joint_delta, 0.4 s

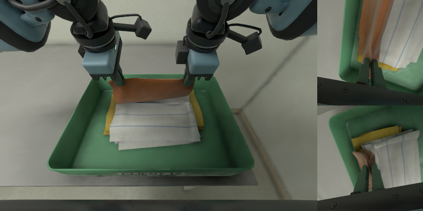R joints 156 27 -101 110 -77 82 169, 494 -82 153, 25 1 -97, -97 -1 -25, 8. L joints 142 33 -85 112 -85 95 -10, 493 110 153, 25 -1 -97, -97 -1 -25, 6. Torso joints 278. Base. Head 0 52. Camera 228 0 371, 62 0 -78, 0 -100 0

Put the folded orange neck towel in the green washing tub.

R469503489527502487520497 L466506490528506490521498 B500500500 E500500
